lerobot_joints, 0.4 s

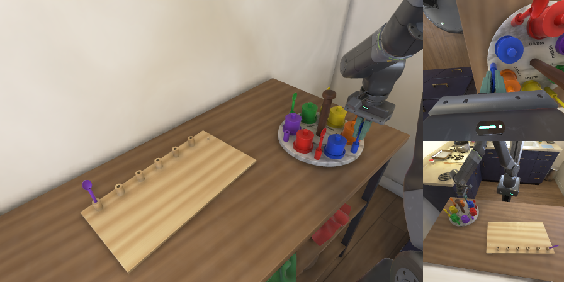R joints 38 45 83 0 52 44, 432 -375 91, 0 0 -100, 99 14 0, 7. Torso joints 503. Base. Camera 99 313 631, 68 -36 -64, -52 -85 -7
{"j1.pos": 38.0, "j2.pos": 44.8, "j3.pos": 82.8, "j4.pos": -0.3, "j5.pos": 52.4, "j6.pos": 44.1, "grip.pos": 7, "t1.pos": 503.2, "forward.pos": 0.0, "left.pos": 0.0, "turn_left.pos": 0.0}

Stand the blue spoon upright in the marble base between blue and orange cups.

{"j1.pos": 38.0, "j2.pos": 45.0, "j3.pos": 82.6, "j4.pos": -0.3, "j5.pos": 52.5, "j6.pos": 44.1, "grip.pos": 22, "t1.pos": 503.2, "forward.pos": -0.1, "left.pos": 0.1, "turn_left.pos": 0.0}
